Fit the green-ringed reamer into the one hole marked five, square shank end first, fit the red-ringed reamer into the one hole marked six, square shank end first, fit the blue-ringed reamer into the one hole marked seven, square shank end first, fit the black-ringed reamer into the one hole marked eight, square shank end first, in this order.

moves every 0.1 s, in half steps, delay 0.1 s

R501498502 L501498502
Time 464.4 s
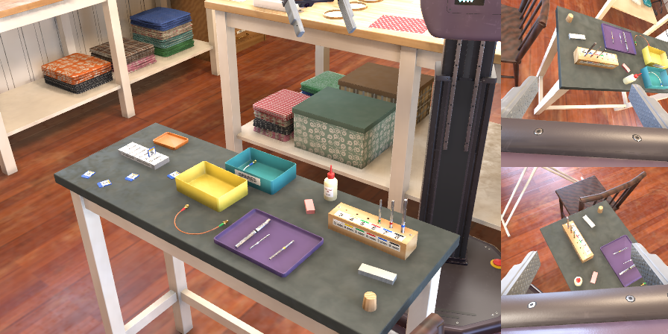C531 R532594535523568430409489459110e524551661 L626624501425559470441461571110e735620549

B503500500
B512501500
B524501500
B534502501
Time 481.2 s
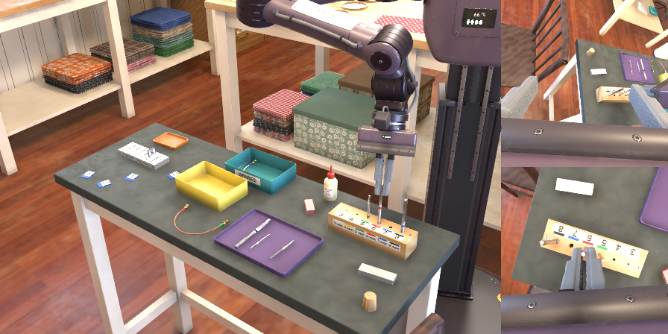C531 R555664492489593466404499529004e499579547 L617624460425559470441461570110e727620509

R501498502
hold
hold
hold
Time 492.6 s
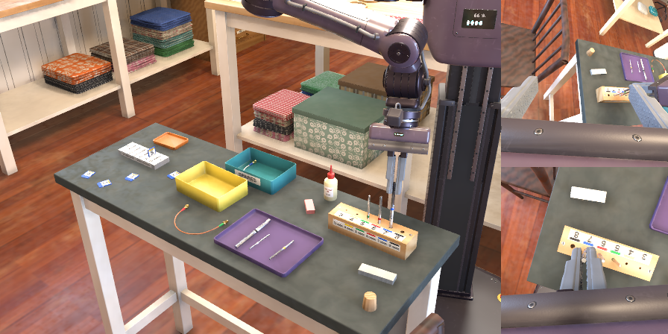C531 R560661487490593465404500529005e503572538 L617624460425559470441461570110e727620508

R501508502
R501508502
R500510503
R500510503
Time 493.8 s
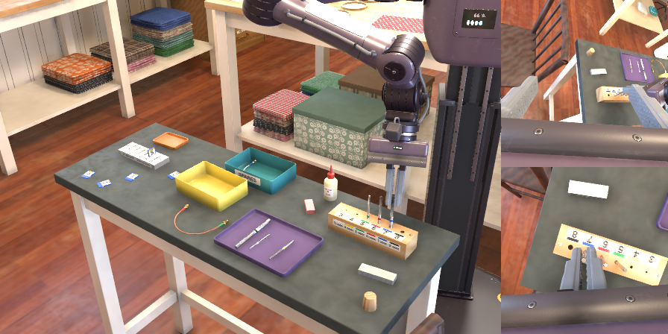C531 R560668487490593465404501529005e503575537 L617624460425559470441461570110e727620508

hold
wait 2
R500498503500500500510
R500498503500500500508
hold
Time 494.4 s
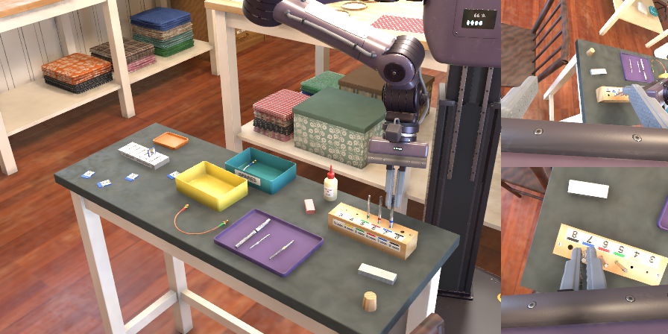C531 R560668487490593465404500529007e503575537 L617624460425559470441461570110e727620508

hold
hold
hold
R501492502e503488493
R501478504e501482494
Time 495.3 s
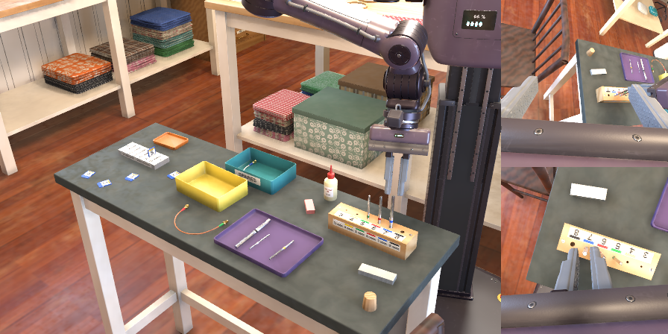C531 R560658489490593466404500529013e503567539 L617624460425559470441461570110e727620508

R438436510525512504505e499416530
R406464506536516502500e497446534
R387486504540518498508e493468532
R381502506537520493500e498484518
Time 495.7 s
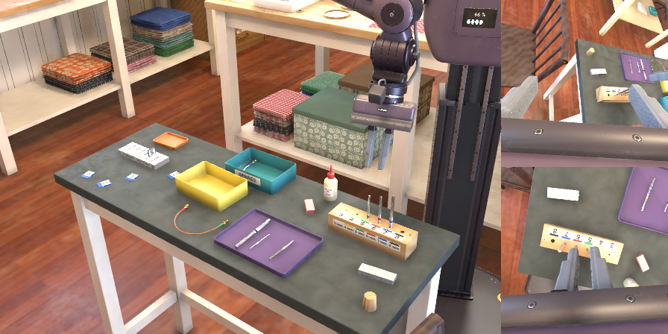C531 R544647491486598487408492538013e502554546 L618624460425559470441461570110e727620509

R381510506530520491511e495500513
R384514507526518489500
R390522507521518485500
R393528508516518484500
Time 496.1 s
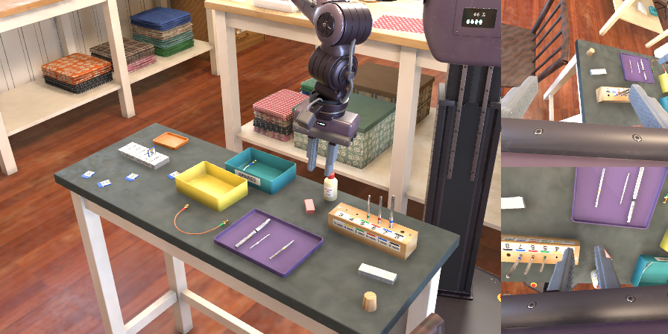C531 R518650491495599512413490548024e501556549 L617624460425559470441461570110e727620509

R393536508510518486504
R396542506505518487500
R406552506499516488500
R425566505497512492500e504534475
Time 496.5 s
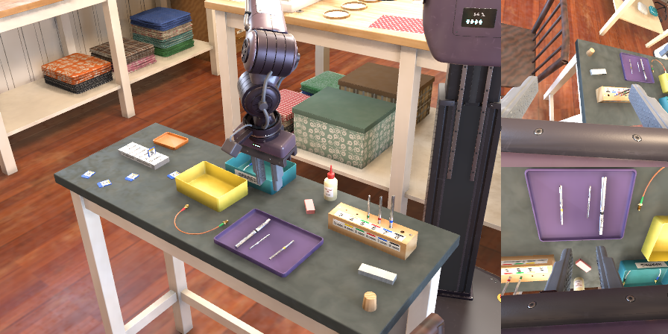C531 R495659492509598518420497560028e500563547 L617624460425559470441461570110e727620509

R452572505497506495500e508536470
R480568502e505542477
R497556500498502501500e503542483
R503538500e503532488
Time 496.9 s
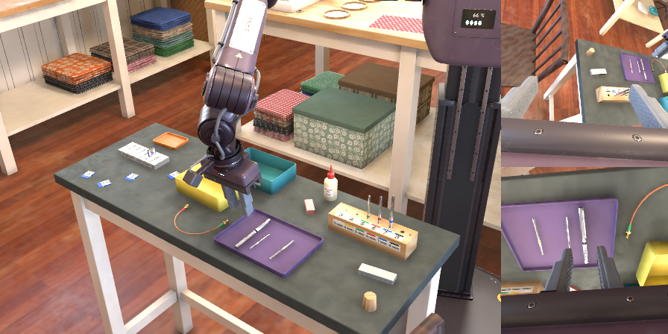C531 R485674493514598516422500563028e501571543 L617624460425559470441461570110e727620509

R504520502
R501506502
hold
hold
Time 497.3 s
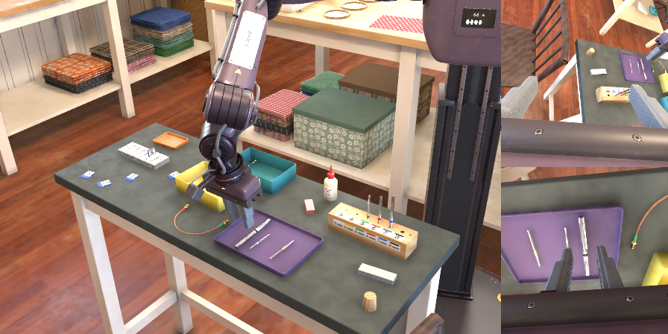C531 R485679493513598516423500563028e501573542 L617624460425559470441461570110e727620509

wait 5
R506508505500500500496
R510520507500500500489
R511532512
R511536512498500501488e498526501
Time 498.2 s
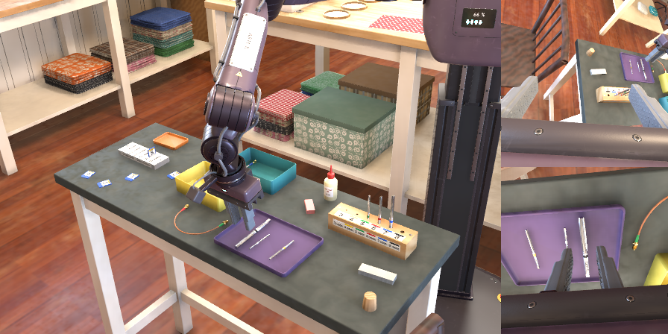C531 R486682494514598516423500563028e501575543 L617624460425559470441461570110e727620509

R509532509e500526500
R506524505e501520492
R505518504
R504512502500500500500
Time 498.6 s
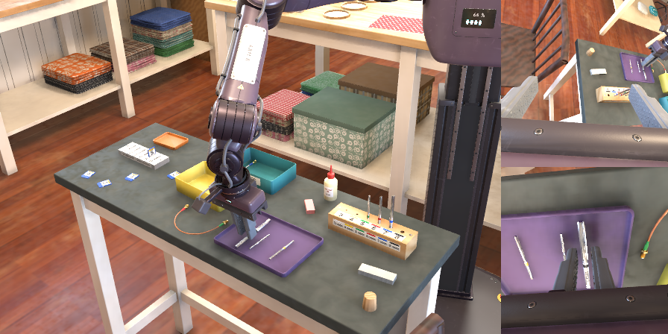C531 R488689495513598516423500563016e501579543 L617624460425559470441461570110e727620509

hold
hold
R501498502500500500484
R501498502
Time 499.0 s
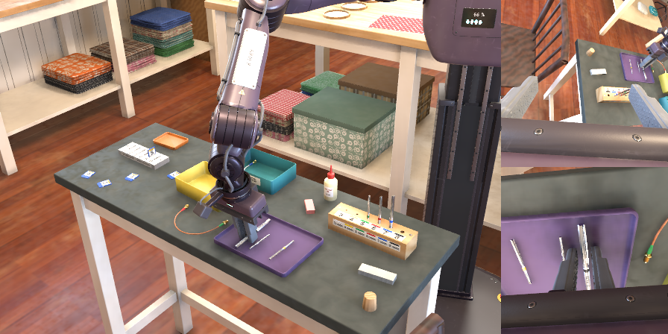C531 R488690495513598516423500563016e501580543 L617624460425559470441461570110e727620509

hold
hold
hold
hold
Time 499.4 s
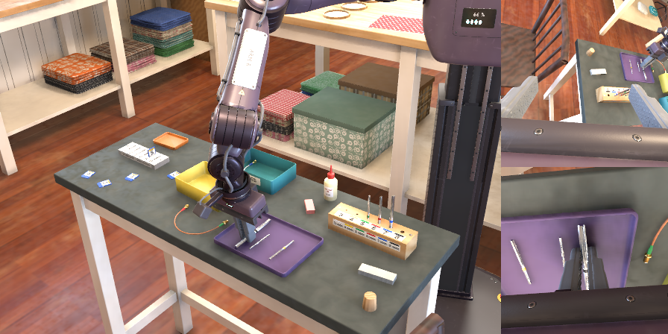C531 R488690495513598516423500563007e501580542 L617624460425559470441461570110e727620509

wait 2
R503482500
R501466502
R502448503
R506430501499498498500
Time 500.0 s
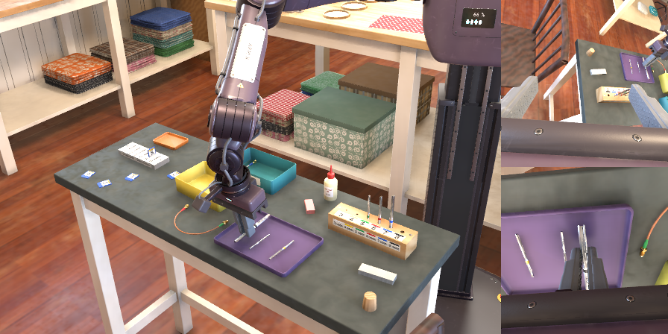C531 R488684495513598516423500563007e500577545 L617624460425559470441461570110e727620509

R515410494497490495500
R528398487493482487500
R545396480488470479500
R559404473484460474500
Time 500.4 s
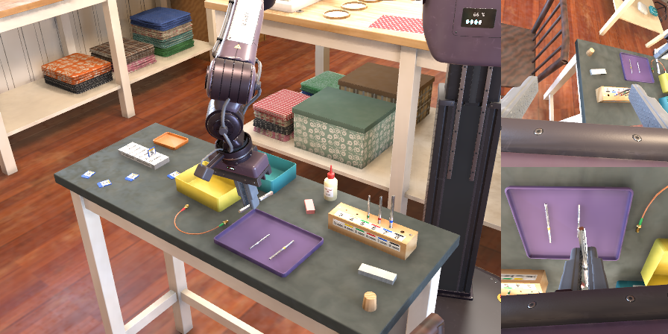C531 R493663492520597512415511551007e498569551 L617624460425559470441461570110e727620509

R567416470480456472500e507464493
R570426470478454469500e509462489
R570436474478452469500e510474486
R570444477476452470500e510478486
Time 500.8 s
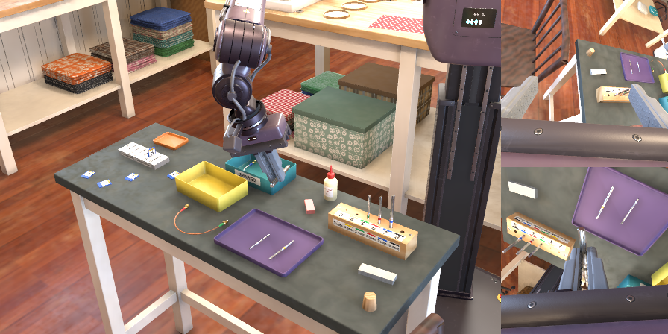C531 R508646485538592507408537515007e499562551 L617624460425559470441461570110e727620509

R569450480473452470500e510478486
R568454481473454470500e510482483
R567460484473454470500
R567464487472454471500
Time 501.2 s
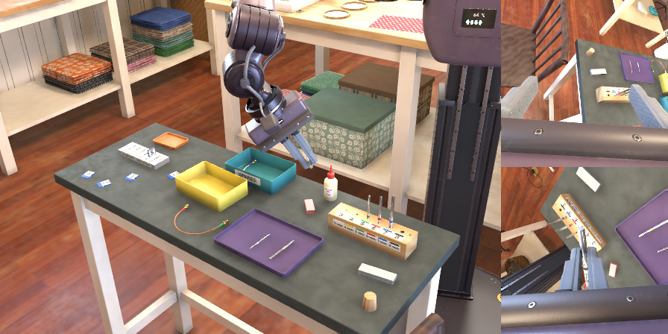C531 R523636481556583506421556474007e501558548 L617624460425559470441461570110e727620509

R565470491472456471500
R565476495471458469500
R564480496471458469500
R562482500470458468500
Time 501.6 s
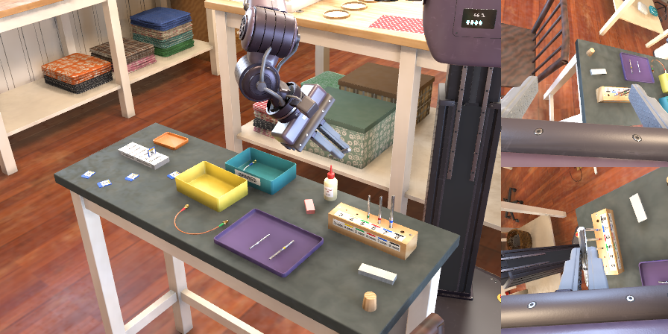C531 R537631479571570511450560438007e502558545 L617624460425559470441461570110e727620509

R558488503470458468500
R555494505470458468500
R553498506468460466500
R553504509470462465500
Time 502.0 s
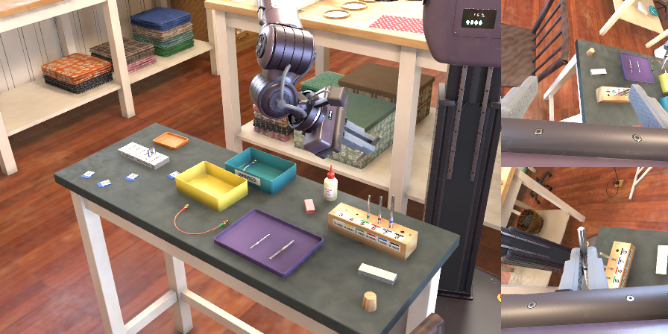C531 R549629479582554521489550414007e505558539 L617624460425559470441461570110e727620509

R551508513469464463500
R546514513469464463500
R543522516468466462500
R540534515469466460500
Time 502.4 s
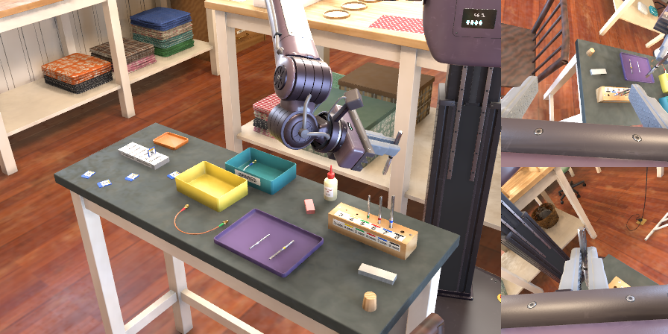C531 R560633482587536535526526407007e509562531 L617624460425559470441461570110e727620509

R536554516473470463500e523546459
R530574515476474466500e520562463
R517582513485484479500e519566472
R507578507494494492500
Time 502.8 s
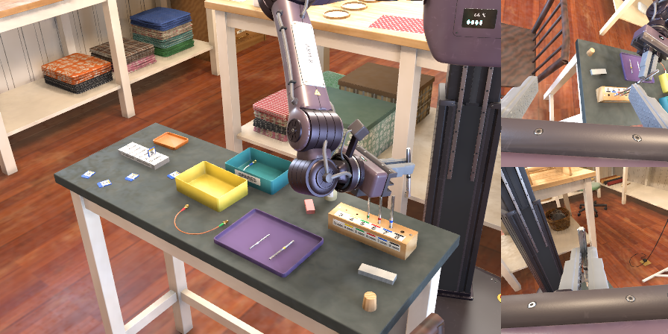C531 R566648484585521548548501413007e513574523 L617624460425559470441461570110e727620509

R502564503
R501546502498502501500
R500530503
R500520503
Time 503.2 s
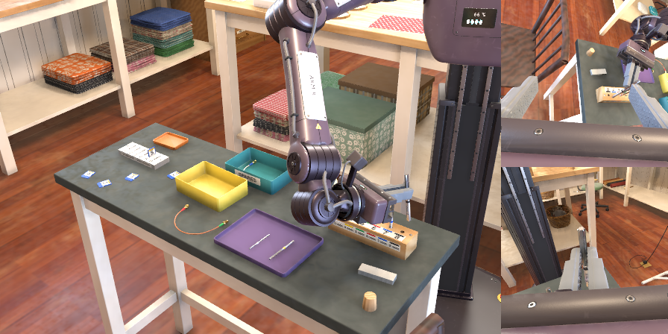C531 R566659485586521547548500413007e516582521 L617624460425559470441461570110e727620509

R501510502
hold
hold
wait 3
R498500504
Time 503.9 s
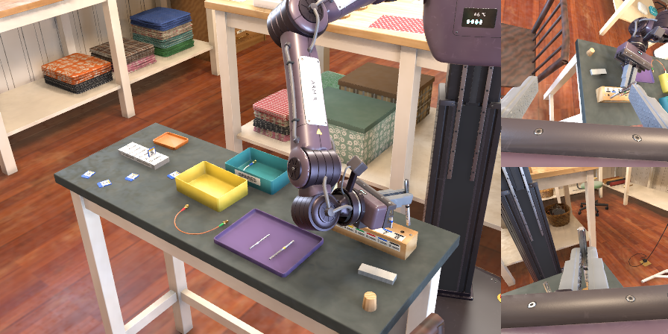C531 R566661485586521547548500412007e517583521 L617624460425559470441461570110e727620509

hold
hold
R501498502
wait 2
R500498503498500504500
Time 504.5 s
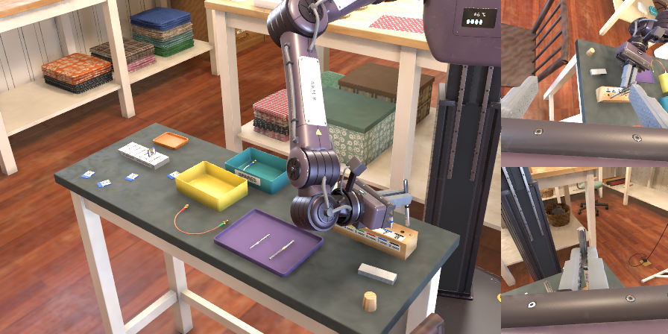C531 R566661485586521547548500412007e517583521 L617624460425559470441461570110e727620509

R498498501494500509500
R500498500492500513500
R500498500492500516500
R501498502493500515500
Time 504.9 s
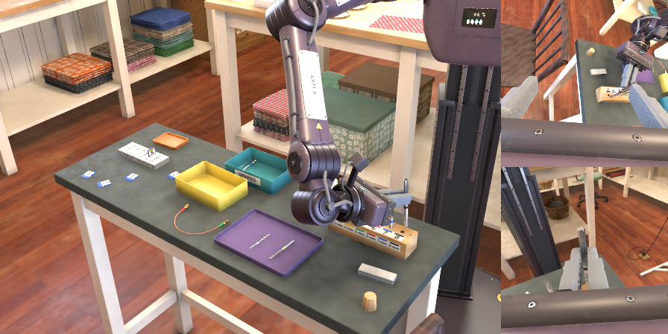C531 R566661484584530546548500412007e516577521 L617624460425559470441461570110e727620509

R501498502495500511500
R498498501496500505500
hold
R501498502
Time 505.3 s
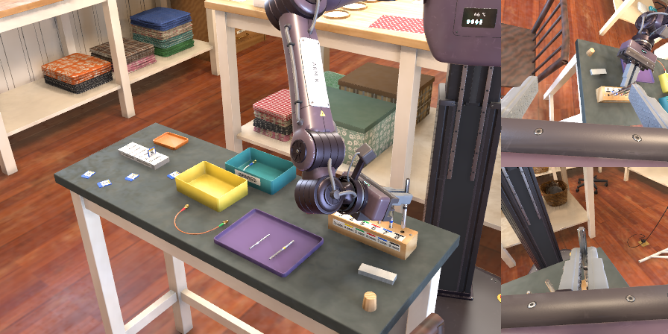C531 R566661484582537545548500412007e516574521 L617624460425559470441461570110e727620509

hold
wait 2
R500502503
R501506504
R501506504
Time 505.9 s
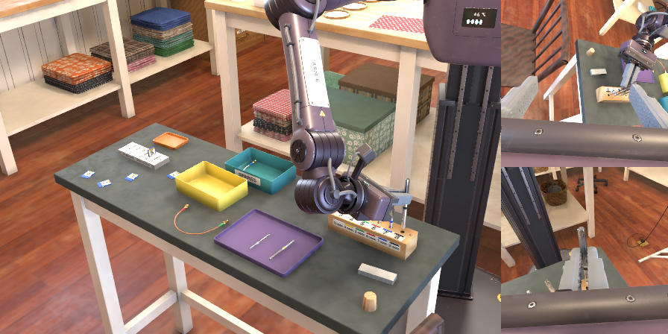C531 R566661484582537545548500412007e516575521 L617624460425559470441461570110e727620509

R501506502
R501506502
R501506502
R500506503
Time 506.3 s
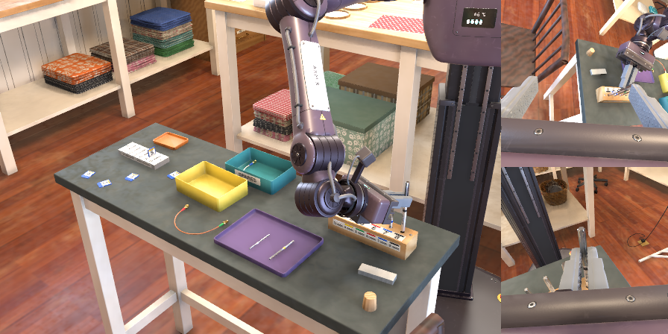C531 R566663484582536545548500412007e516576520 L617624460425559470441461570110e727620509

R500508503
R501510502
R501508502
R501508502
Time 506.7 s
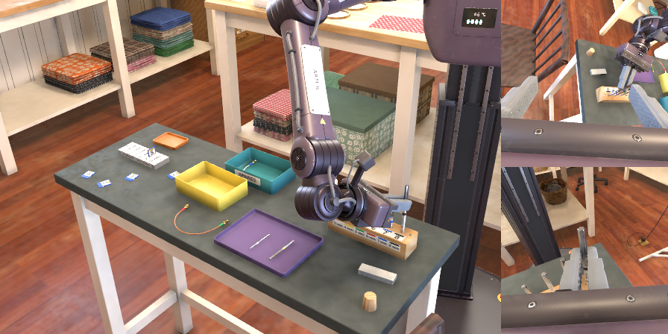C531 R566665484582536545548500412007e517577520 L617624460425559470441461570110e727620509

R500510503
R500510503
R502510503
R501510502
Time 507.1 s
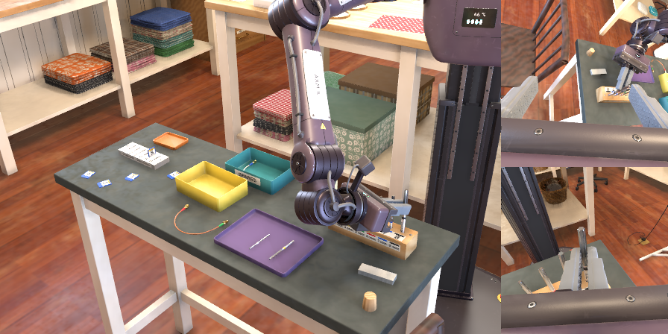C531 R566668484582536545548500412007e517579519 L617624460425559470441461570110e727620509

R501508502
R501508502
R500510503
hold
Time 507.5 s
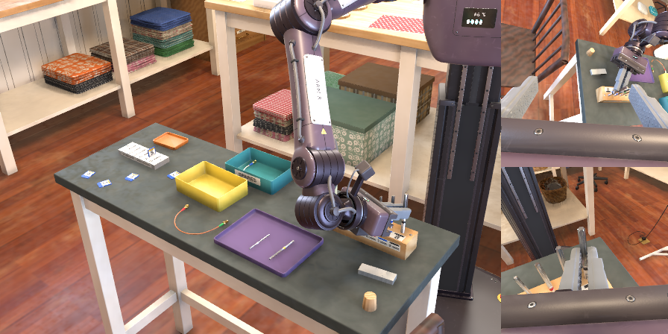C531 R566670484582536545548500412007e518581519 L617624460425559470441461570110e727620509

R501502502
hold
hold
hold
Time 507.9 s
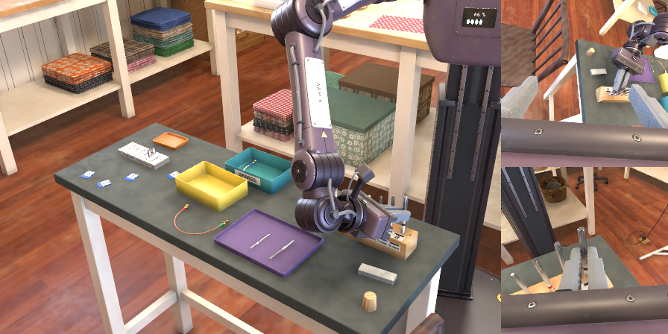C531 R566671484582537545548500412007e518582519 L617624460425559470441461570110e727620509

R500498503500500500510
R500498503500500500508
hold
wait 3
R497494500
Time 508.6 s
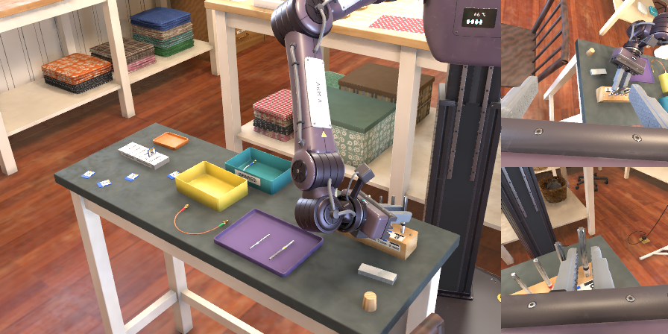C531 R566671484582536545548500412015e518582519 L617624460425559470441461570110e727620509

R489486495
R479476488
R472466481
R477454472
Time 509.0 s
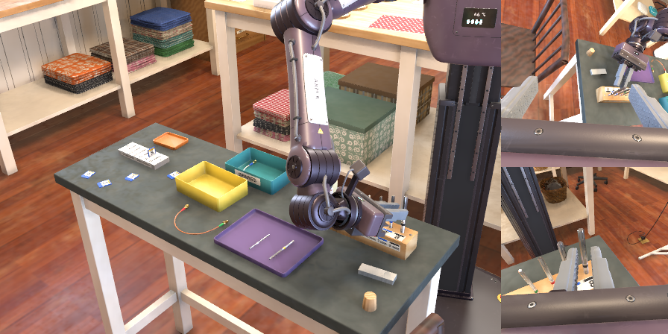C531 R562666481582536545548500412015e518580519 L617624460425559470441461570110e727620509

R489444461
R497444458500500500528
R497448461
R493458470500500500540
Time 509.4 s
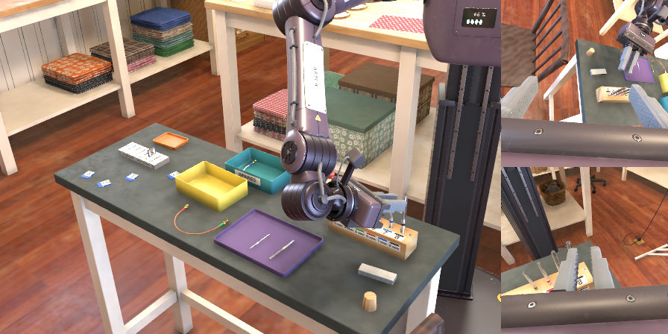C531 R560654472582537545548500412015e520576517 L617624460425559470441461570110e727620509

R493470480500500500540
R496484491500500500540
R499492498499500498534
hold
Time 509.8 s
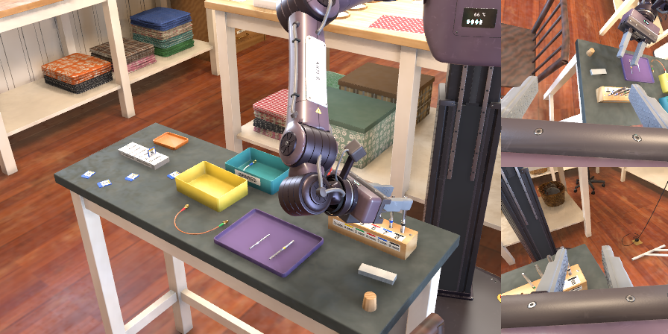C531 R558650469582537545548500412055e521575516 L617624460425559470441461570110e727620509

R501500504
hold
hold
hold
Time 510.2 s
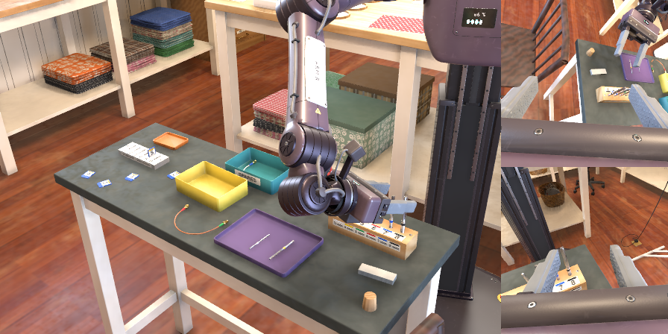C531 R558650469582536545548499412060e521575516 L617624460425559470441461570110e727620509

hold
hold
hold
hold
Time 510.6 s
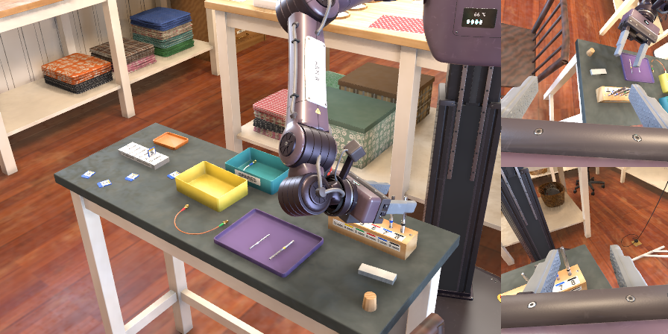C531 R558650469582536545548499412060e521575516 L617624460425559470441461570110e727620509

hold
hold
hold
hold
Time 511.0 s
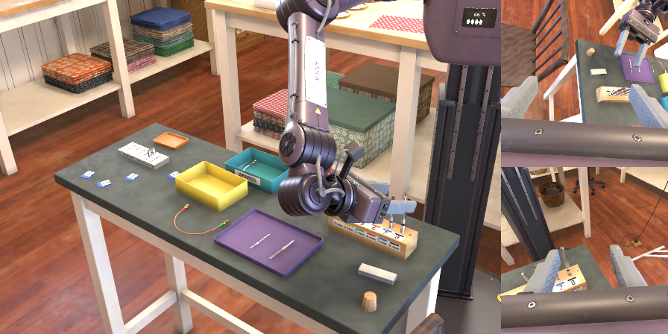C531 R558650469582536545548499412060e521575516 L617624460425559470441461570110e727620509

done
